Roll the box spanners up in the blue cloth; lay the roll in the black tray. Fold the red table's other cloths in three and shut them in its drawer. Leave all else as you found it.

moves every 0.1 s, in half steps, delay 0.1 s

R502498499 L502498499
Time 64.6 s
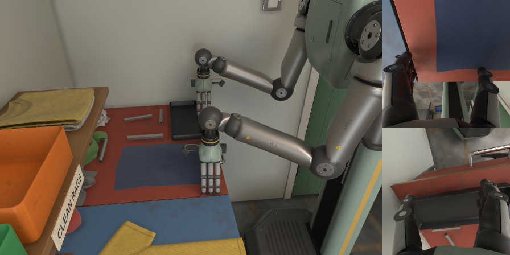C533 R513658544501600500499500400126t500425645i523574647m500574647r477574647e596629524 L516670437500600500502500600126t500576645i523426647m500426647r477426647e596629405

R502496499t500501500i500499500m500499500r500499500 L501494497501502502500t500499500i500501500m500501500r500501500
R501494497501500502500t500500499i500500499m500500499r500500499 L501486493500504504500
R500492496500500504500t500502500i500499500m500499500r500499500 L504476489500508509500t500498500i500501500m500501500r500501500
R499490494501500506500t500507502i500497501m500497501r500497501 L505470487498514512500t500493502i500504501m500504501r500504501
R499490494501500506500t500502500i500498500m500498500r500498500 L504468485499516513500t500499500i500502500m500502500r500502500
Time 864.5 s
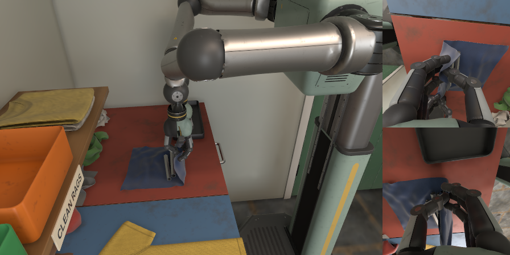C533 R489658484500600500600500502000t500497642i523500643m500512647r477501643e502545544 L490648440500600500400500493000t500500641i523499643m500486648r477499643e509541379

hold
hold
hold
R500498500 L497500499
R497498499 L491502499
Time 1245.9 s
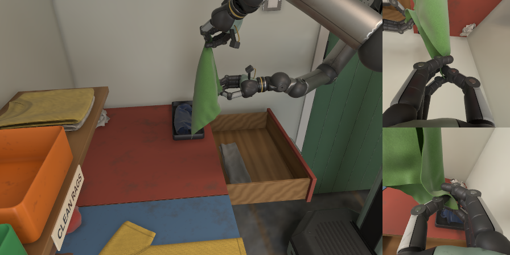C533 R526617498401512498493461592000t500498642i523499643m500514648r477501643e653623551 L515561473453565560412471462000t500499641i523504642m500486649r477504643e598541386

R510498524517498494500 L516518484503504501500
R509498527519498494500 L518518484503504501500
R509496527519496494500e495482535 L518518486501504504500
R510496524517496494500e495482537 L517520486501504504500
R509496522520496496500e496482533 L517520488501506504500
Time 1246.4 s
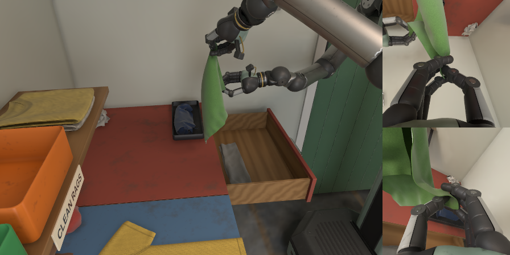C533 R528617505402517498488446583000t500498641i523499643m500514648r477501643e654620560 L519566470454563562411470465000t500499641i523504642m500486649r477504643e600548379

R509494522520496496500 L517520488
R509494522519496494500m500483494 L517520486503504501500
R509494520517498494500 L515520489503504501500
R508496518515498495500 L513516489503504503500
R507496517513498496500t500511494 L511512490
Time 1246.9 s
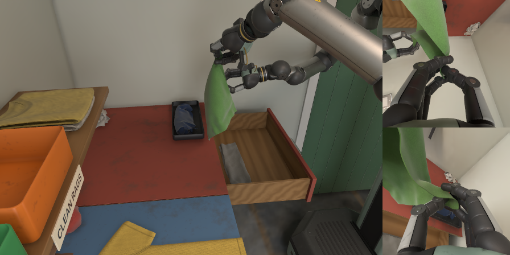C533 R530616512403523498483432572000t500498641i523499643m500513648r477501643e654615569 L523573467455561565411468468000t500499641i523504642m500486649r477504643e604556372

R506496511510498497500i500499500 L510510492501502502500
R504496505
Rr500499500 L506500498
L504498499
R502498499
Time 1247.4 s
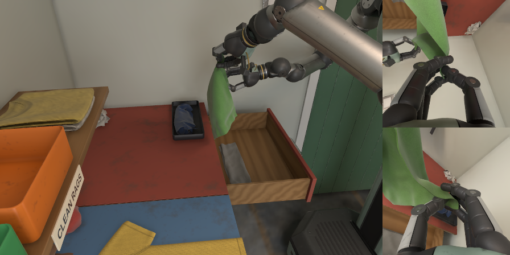C533 R531616514403525498481430569000t500499641i523499643m500514648r477500643e654613571 L524574466455560566411467469000t500499641i523504642m500486649r477504643e605557370

hold
hold
R503498501
hold
L503498501
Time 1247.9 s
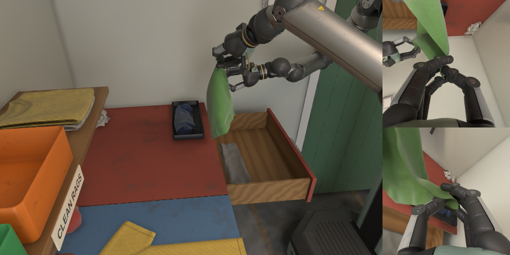C533 R531616514403525498481430569000t500499641i523499643m500514649r477500643e654613572 L524574466455560566411467469000t500499641i523504642m500486649r477504643e605557371

hold
hold
hold
hold
Re508512485
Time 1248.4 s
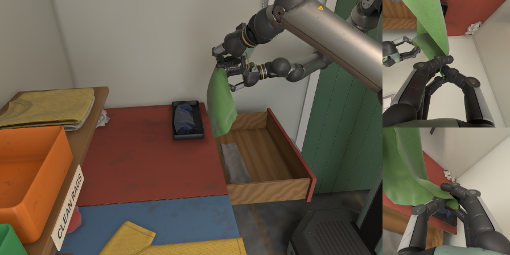C533 R531616514403525498481430569000t500499641i523499643m500514649r477500643e654613572 L524574466455560566411467469000t500499641i523504642m500486649r477504643e605557371

Re524530463
Re533540445
Re535542438 L503496497
Re533538433
R502498499e532534429
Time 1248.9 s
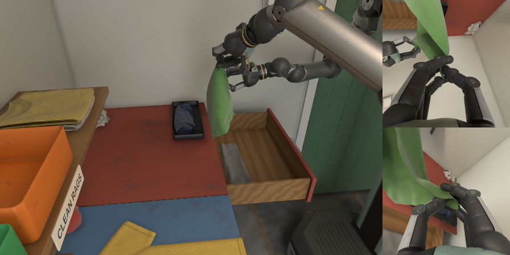C533 R531616514403525498481430569000t500499641i523499643m500514649r477500643e661620562 L524574466455560566411467469000t500499641i523504642m500486649r477504643e605557371

Re528530426
Re525528422
Re524524419
R503498501e518516425
Re509508455
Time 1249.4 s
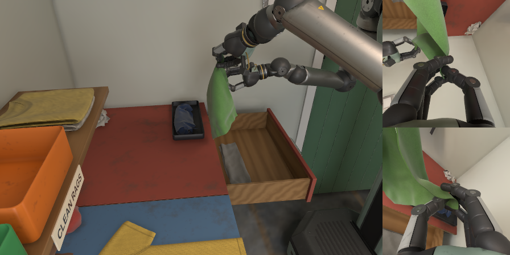C533 R531616514403525498481430569000t500499641i523499643m500514649r477500643e669628541 L524574466455560566411467469000t500499641i523504642m500486649r477504643e605557371

hold
hold
hold
hold
hold
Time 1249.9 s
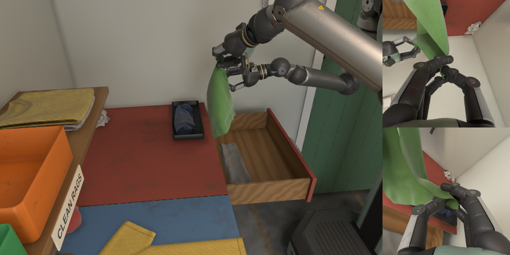C533 R531616514403525498481430569000t500499641i523499643m500514649r477500643e671629536 L524574466455560566411467469000t500499641i523504642m500486649r477504643e605557371

hold
hold
hold
R503496503504500499500 L508508498
R504494507508498499500 L513518496501502502500
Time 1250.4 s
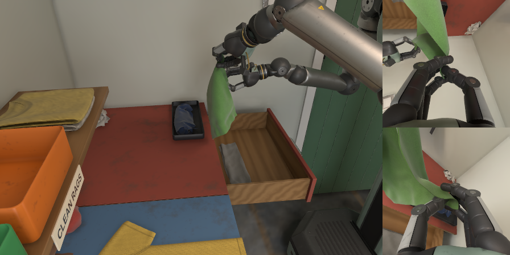C533 R531616514403525498481429568000t500499641i523499643m500514649r477500643e671629536 L524575466455560566411467469000t500499641i523504642m500486649r477504643e605558370

R508492510512496498500m500482493 L517524494503504503500
R509492514513496496500 L521530493503506503500
R507492517515496495500 L522534491503506503500
R506492517517494494500 L525538492503506503500
R507490517517494494500 L525540492501506504500
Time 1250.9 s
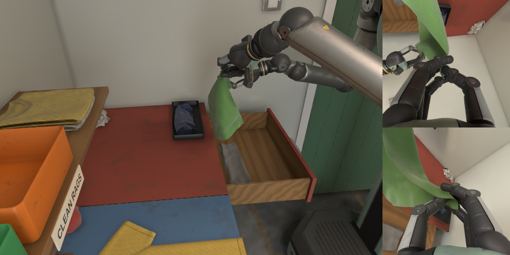C533 R532614518404528498476423559000t500499641i523498643m500514649r477500643e670629541 L528582464456558569410466472000t500499641i523504642m500486649r477504643e608564366

R507488517517496494500 L523540494501506504500
R507488517517496494500 L524540496504504505500
R507488515518494496500 L527540498504506505500
R509488514518492496500 L524540496
R509488514517494494500 L525538498501504502500
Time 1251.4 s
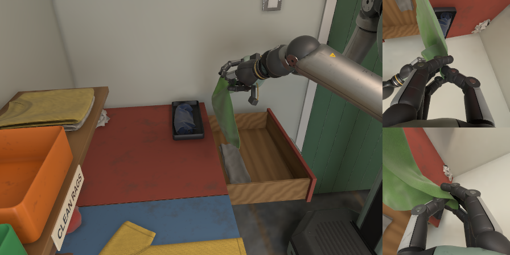C533 R534612522406533498470415544000t500499641i523498643m500514649r477500643e669627548 L535594463458555572410463476000t500499641i523504642m500486649r477504643e615573361

R507488515517494494500 L528538501501504502500
R506488513517494494500 L528538501
R510492511517494494500 L528540501500502500500
R514496510515494495500 L526538502498502501500
R518504511515494493500 L528538503498502501500
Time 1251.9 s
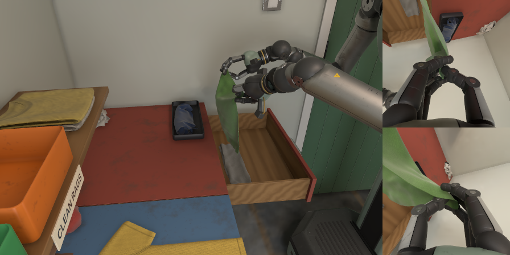C533 R535610526407538498463411528000t500499641i523498643m500514649r477500643e667624555 L541605463459554573410462478000t500499641i523504642m500486649r477504643e620579358

R524510509513494489500 L528538503498502501500
R528518508511492490500 L528538501
R530522507511494490500 L528536501500502500500
R532524507511494490500 L528538501500502500500
R530524507511494490500 L528538501498502501500
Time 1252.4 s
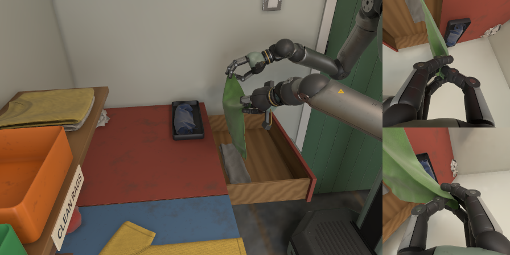C533 R542614528411546498454412515000t500499641i523498643m500514649r477500643e671622560 L548615464460555573410462480000t500499641i523504642m500486649r477504643e625585356

R530526507511494490500 L528538503498502501500
R529522505511494490500 L527536504
R529522505511494490500e507492517 L524534503500502500500
R527520504510494491500e507492515 L523530501498504501500
R522518503508494493500 L520524502
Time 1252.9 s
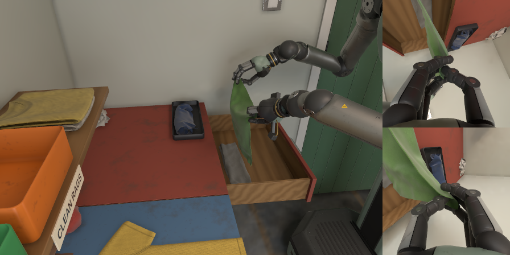C533 R550621530416554498446416503000t500499641i523499643m500514649r477500643e676620564 L555626465462556574410461482000t500499641i523504642m500486649r477504643e630590355

R518514503506496494500 L517520501
R511506503 L510512499
L504502499
hold
hold
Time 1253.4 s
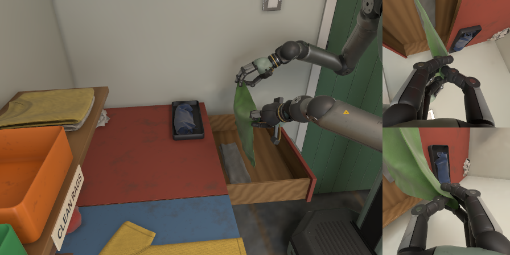C533 R553624531418557498443418498000t500499641i523499643m500514649r477500643e678619566 L558629465462556574410461483000t500499641i523504642m500486649r477504643e632592354

hold
hold
hold
hold
hold
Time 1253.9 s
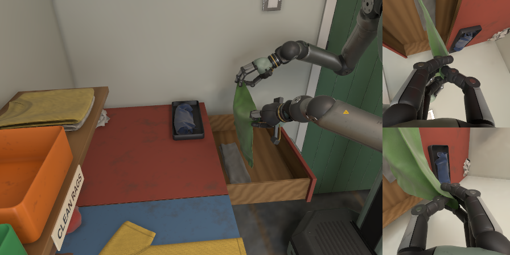C533 R553624531418557498443418498000t500499641i523499643m500514649r477500643e677619566 L558629465462556574409461483000t500499641i523504642m500486649r477504643e632592354

hold
hold
hold
hold
hold
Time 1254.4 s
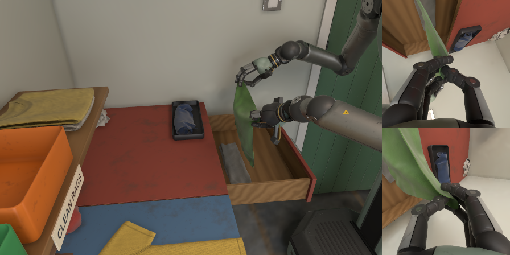C533 R553624531418557498443418498000t500499641i523499643m500514649r477500643e677619566 L558629465462556574409461483000t500499641i523504642m500486649r477504643e632592354

hold
hold
hold
R503506501 L503504501
R506514504 L505512503
R507520508499502498500 L508518504
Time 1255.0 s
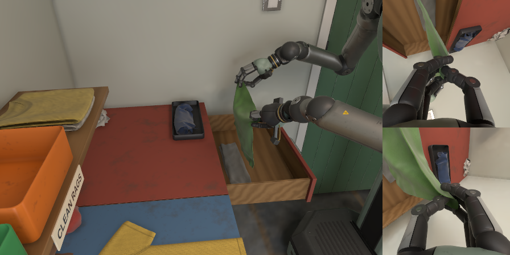C533 R553626532418557498443418498000t500499641i523499643m500514649r477500643e679619566 L558631466462556574409461483000t500499641i523504642m500486649r477504643e632592354

R507522508499502496500 L508520506497500499500
R507526508501502496500 L509524508
R508530510501502496500 L507524508
R508530512501502496500 L509526508
R508530512501502496500 L509526508498500501500
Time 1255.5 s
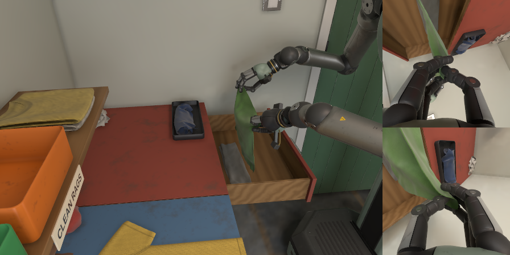C533 R554633534420560500440420500000t500499641i523499643m500514649r477500643e681619566 L559637467462557573409461483000t500499641i523504642m500486649r477504643e633594356

R508530510 L509528508497500499500
R508530510499502496500 L508528506
R508532512 L508528506
R505530509501502496500 L508526506
R506528506500500494500 L508524504497500499500
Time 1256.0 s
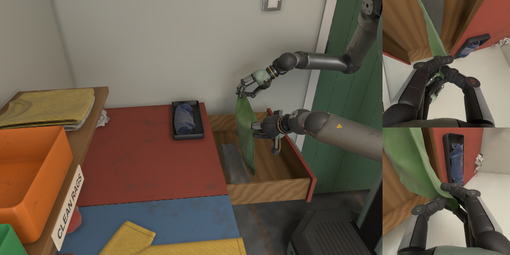C533 R556642537422563501437422501000t500499641i523499643m500514649r477500643e684618567 L561645469463558572409462484000t500499641i523504642m500486649r477504643e634598358

R506524504500500494500 L504522501
R503520503501500496500 L502518499497500499500
R502518499501500496500 L504516499
hold
L502502499
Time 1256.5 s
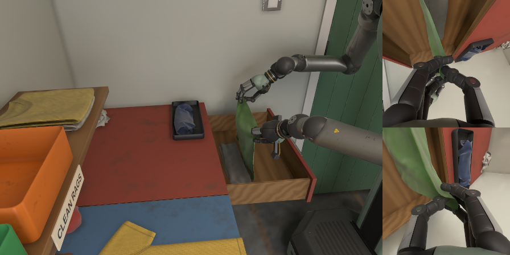C533 R556648538426567501433426501000t500499641i523499643m500514649r477500643e684618566 L562650470464560571408463485000t500499641i523504642m500486649r477504643e635599360

R504498499
L502498499
hold
hold
hold
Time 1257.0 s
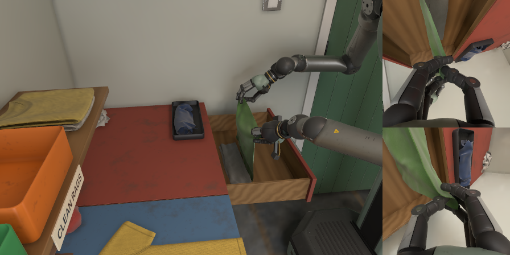C533 R556648538426567501433426501000t500499641i523499643m500514649r477500643e684618566 L562650470464560571408463485000t500499641i523504642m500486649r477504643e635599360

hold
hold
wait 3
R504504501 L506504500
R509508501 L511508501498500501500
R513512500 L515512499
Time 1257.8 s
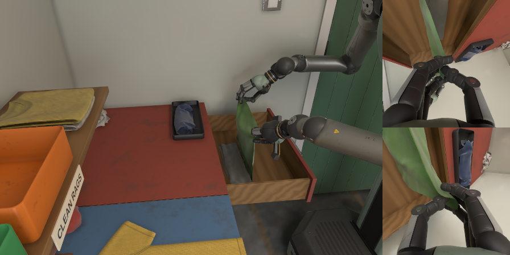C533 R557648538426567501433426501000t500499641i523499643m500514649r477500643e685618566 L562651470464560571408463485000t500499641i523504642m500486649r477504643e635600360

R517514501499500498500 L515514501497500499500
R520516502 L519518500497500499500
R520516502499502498500 L521518501497500499500
R521518501501500496500 L521518501
R521516500501500496500 L521516501497500499500
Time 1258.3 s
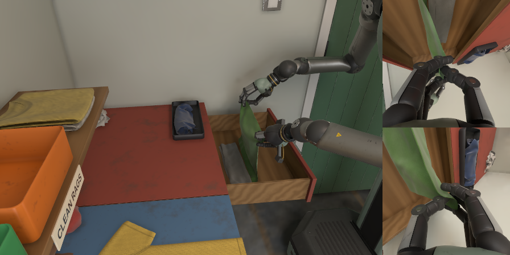C533 R561653539427568501432427501000t500499641i523499643m500514649r477500643e689617566 L566655470464562570408463485000t500499641i523504642m500486649r477504643e637601360

R521516501501500496500 L523516501
R523518501 L523516501497500499500
R523516501499500496500 L523518501
R523516501499500496500 L523518501497500499500
R523516501501500496500e511492507 L523516501
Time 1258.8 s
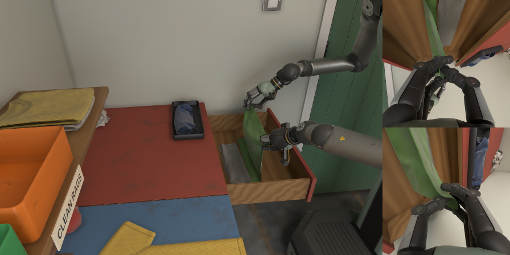C533 R566658539430571501429430501000t500499641i523499643m500514649r477500643e693616567 L572660471465564568408464486000t500499641i523504642m500486649r477504643e640603360

R523514501 L523514501498500501500
R523514501501500497500 L523516501
R525516500501500496500 L526516502497500499500
R523514501 L526514502
R524514503499500496500 L524514503
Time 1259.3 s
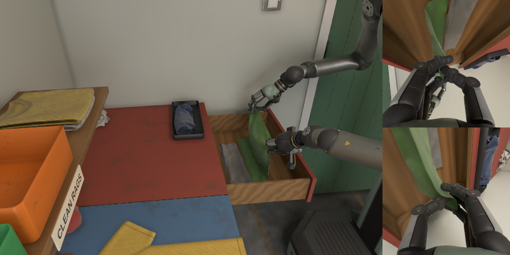C533 R572663539432573501427432501000t500499641i523499643m500514649r477500643e697614568 L578665471465566567407464487000t500499641i523504642m500486649r477504643e643605359

R523514501 L525516500498500501500
R523514501501500497500 L523514501
R521512501501500496500 L521512501497500499500
R519512500 L521512501
R517510501 L517510501
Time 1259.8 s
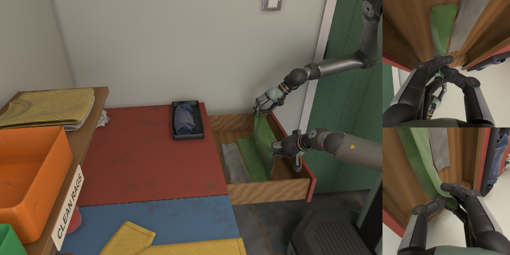C533 R578667540434576501424434501000t500499641i523499643m500514649r477500643e701612568 L584669472466567566407465487000t500499641i523504642m500486649r477504643e646607359

R515508499499500498500 L515508499
R508502499 L508504499
hold
hold
L502498499
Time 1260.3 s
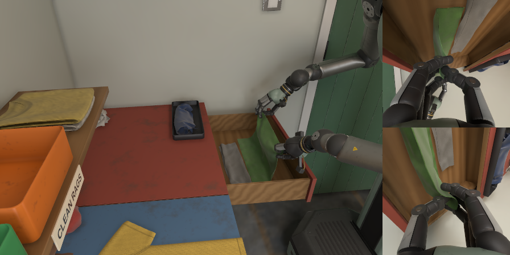C533 R581669540436576500424436501000t500499641i523499643m500514649r477500643e703612568 L587671472466567566407465487000t500499641i523504642m500486649r477504643e647608359

hold
hold
hold
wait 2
R497502499 L497502499498500501500
R493506498 L491506499
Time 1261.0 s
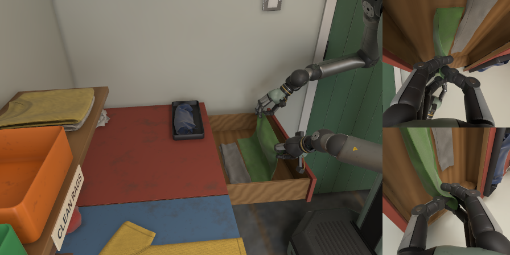C533 R581669540436576500424436501000t500499641i523499643m500514649r477500643e703612568 L587671472466567566407465488000t500499641i523504642m500486649r477504643e647608359

R487510498501500497500 L487508498496502501500
R485512499 L485510499494504500500
R482514497 L482512497492506501500
R482516497499500498500 L480512498492506501500
R480514498 L480512498492504501500
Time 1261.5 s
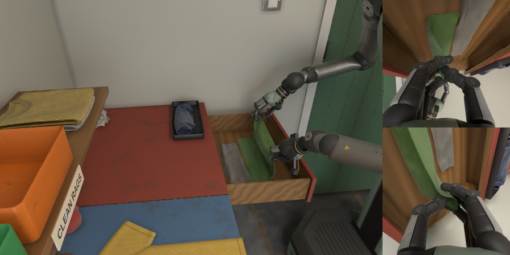C533 R576673540437577501423437501000t500499641i523499643m500514649r477500643e699614567 L582675471468570563407464493000t500499641i523504642m500486649r477504643e644607362

R480514498501500497500 L480514498492504501500
R480516498501500497500 L480514496490504503500
R480516498501500497500 L480512498490506503500
R480516498501500497500 L480514498490506501500
R480516498499500496500 L479514499490506501500
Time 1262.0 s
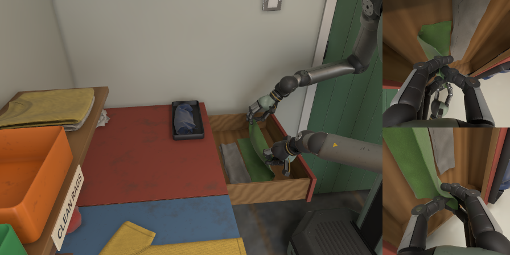C533 R570677539439579501421439500000t500499641i523499643m500514649r477500643e692617565 L576679471469575559407462500000t500499641i523504642m500486649r477504643e638606366

R480516498499500496500 L480516498490508501500
R482516497 L480514498488508502500
R482516497501500497500 L482514497488508502500
R480516498501500496500 L482514497488508502500
R483518499 L482516497488510502500
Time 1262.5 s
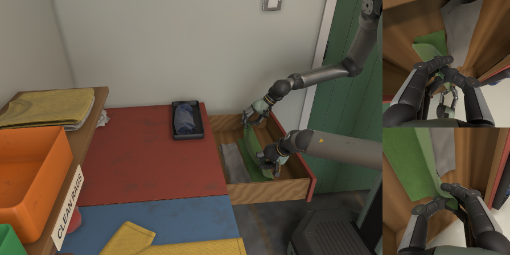C533 R565682539441581501419441500000t500499641i523499643m500514649r477500643e685620562 L570684471472580553408462510000t500499641i523504642m500486649r477504643e632605372

R483518499499500496500i500499500 L480516498488510502500
R483518499 L482516497488510502500
R485518499501500497500 L485516499486512502500
R487516498501500496500 L485514499486514502500
R489514497 L487514498488514502500
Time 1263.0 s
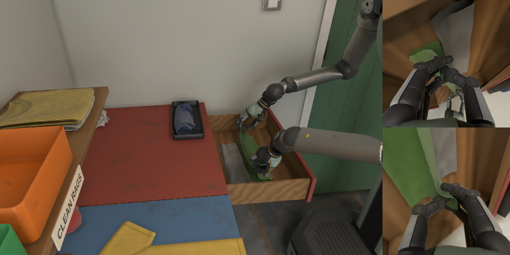C533 R560688539444583501417444500000t500499641i523498643m500514649r477500643e679622560 L565689470476586546411462525000t500499641i523504642m500486649r477504643e625602379

R489512497 L489512497490510501500
R493510498501500497500 L493508498492506501500
R496504501 L497502497
R500500500
hold
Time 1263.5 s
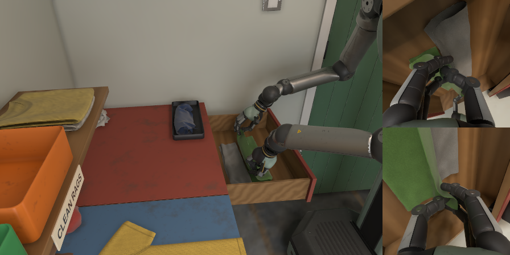C533 R557691539446584501416446501000t500499641i523498643m500514649r477500643e675623558 L563692470479588541413463533000t500499641i523504642m500486649r477504643e621600384

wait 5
L499500498
hold
hold
hold
R506500500 L508500499499502503500
R511502501499500498500 L513502500497504503500
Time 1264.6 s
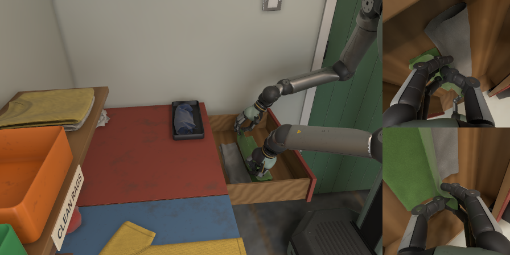C533 R557691538446584501416446501000t500499641i523498643m500514649r477500643e675623558 L563692470479589541413463533000t500499641i523504642m500486649r477504643e621600385

R515504501499500496500 L515504499496506501500
R517504501500500494500 L515502501494510502500
R517506501500500494500 L519504500492512502500
R519506500500500494500 L521504500492512502500
R521508501499502492500 L521506500492510502500
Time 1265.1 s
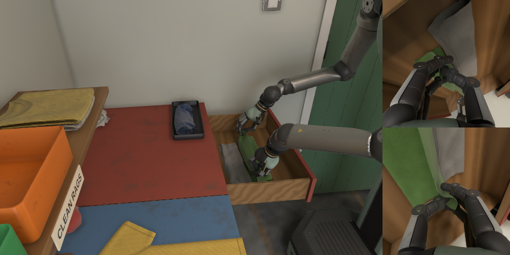C533 R561693539449586501414449501000t500499641i523498643m500514649r477500643e676623558 L566693470480590539417463541000t500499641i523504642m500486649r477504643e621600385

R521508501499502492500 L521506501492510502500
R520510502500500494500 L521508501492512501500
R519510500500500494500 L520508502492512501500
R519512500500500494500 L519508500492510502500
R520512502500500494500 L519508500492512502500
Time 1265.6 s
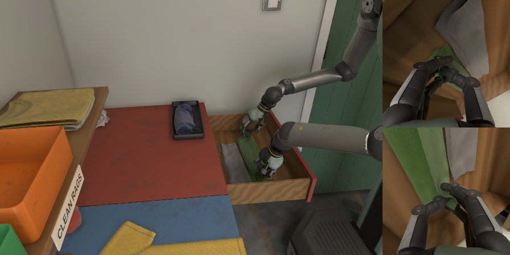C533 R566696539455589501411455502000t500499641i523498643m500514649r477500643e678623557 L572696471482592534422466552000t500499641i523504642m500486649r477504643e620600386

R520512502500500494500 L519508500494512500500
R517510501500500494500 L519508500494510500500
R517510501500500494500 L519510500492510501500
R515510501 L517508501492510501500
R513508502501500496500 L513506500494508502500
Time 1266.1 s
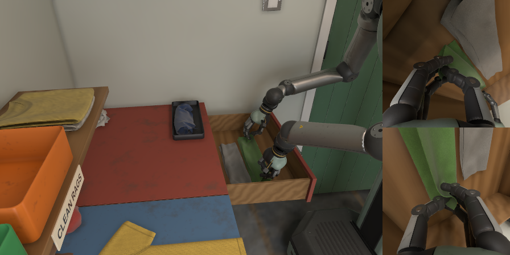C533 R571700540461592500408461502000t500499641i523498643m500514649r477500643e679624556 L577699472485594529429469563000t500499641i523504642m500486649r477504643e619600389

R511506501 L512506498496506501500
hold
hold
hold
hold
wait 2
